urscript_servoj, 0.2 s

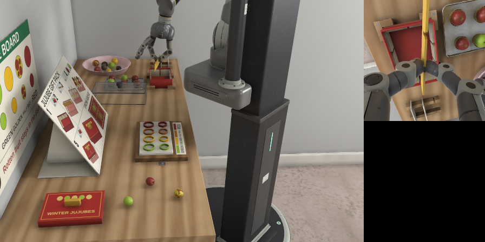R joints 69 36 66 125 -55 46 -22, 510 -72 139, 13 10 -99, 82 54 16, 0, tips 0 -11 175, 30 94 176, 0 8 177, -30 94 176. Torso joints 759. Base. Camera -710 1179 738, 57 -67 -47, -75 -66 2
servoj([1.2059, 0.6240, 1.1545, 2.1778, -0.9519, 0.8092, -0.3793])
rq_move(255)
set_thumb([0.000, -0.011, 0.175])
set_index([0.030, 0.094, 0.176])
set_middle([0.000, 0.008, 0.177])
set_ring([-0.030, 0.094, 0.176])
set_torso([0.759])
set_base([0.000, 0.000, 0.0000])

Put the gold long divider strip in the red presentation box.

servoj([1.1943, 0.6770, 1.1231, 2.1265, -0.9974, 0.8686, -0.5147])
set_thumb([0.000, 0.008, 0.165])
set_middle([0.000, -0.022, 0.160])
